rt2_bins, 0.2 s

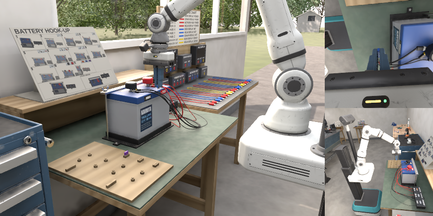R 511 123 262, 0 1 -100, 100 1 0, 4. Base. Camera -48 1008 487, 50 -82 -30, -85 -52 1

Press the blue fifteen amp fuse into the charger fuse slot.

0 150 90 144 128 128 128 255 128 128 128
